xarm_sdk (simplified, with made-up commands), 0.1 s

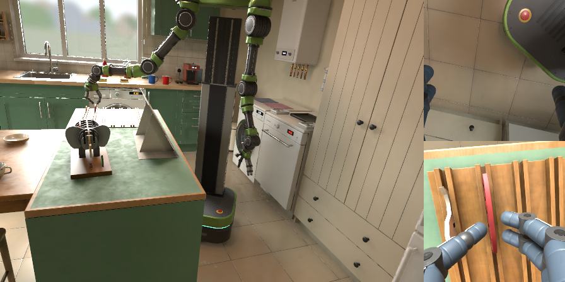R 141 -837 960, -25 3 -97, -45 88 14, 15, tips 0 -17 145, 12 16 146, -12 15 147. L 145 266 628, 8 5 -100, -82 -56 -10, 126, tips 0 75 145, 12 -74 147, -12 -74 147. Base. Camera 1843 263 1427, -93 -13 -34, -17 98 9
right.set_servo_cartesian([140.6, -837.2, 959.6, 171.8, -12.0, -151.1])
right.set_gripper_position(104)
right.move_thumb(0.0, -16.9, 145.2)
right.move_index(11.5, 15.8, 146.4)
right.move_middle(-11.5, 15.4, 146.7)
left.set_servo_cartesian([144.8, 265.7, 628.4, -174.5, 0.0, -55.6])
left.set_gripper_position(850)
left.move_thumb(0.0, 75.2, 145.4)
left.move_index(11.5, -74.1, 146.5)
left.move_middle(-11.5, -74.1, 146.5)
base.move(0.0, 0.0, 0.0)

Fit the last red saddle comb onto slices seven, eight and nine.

right.set_servo_cartesian([144.0, -837.5, 956.5, 171.7, -12.0, -151.1])
right.set_gripper_position(102)
right.move_thumb(0.0, -16.1, 145.5)
right.move_index(11.5, 15.9, 146.3)
right.move_middle(-11.5, 15.7, 146.8)
left.set_servo_cartesian([144.9, 265.7, 628.4, -174.5, 0.0, -55.6])
base.move(-0.1, 0.0, 0.0)
